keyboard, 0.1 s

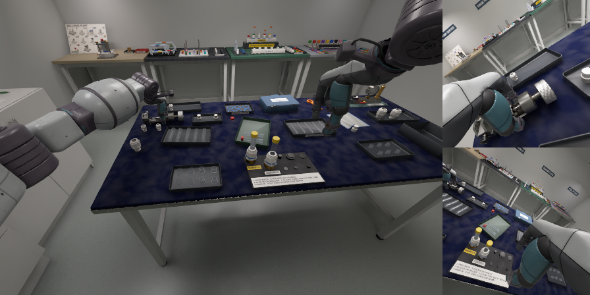R 267 238 393, 0 100 0, 7 0 100, 37, tips 22 18 153, 21 98 155, 9 55 93. L -305 474 795, -1 100 1, 17 1 -98, 35, tips 21 -31 153, 30 -85 155, 6 -87 154. Base. Head -1 40. Camera 495, 0 65 76, 100 0 0

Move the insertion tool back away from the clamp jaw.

R> x1 L> x14 thumb -1 7 1 index 1 -4 1 middle 0 -2 0
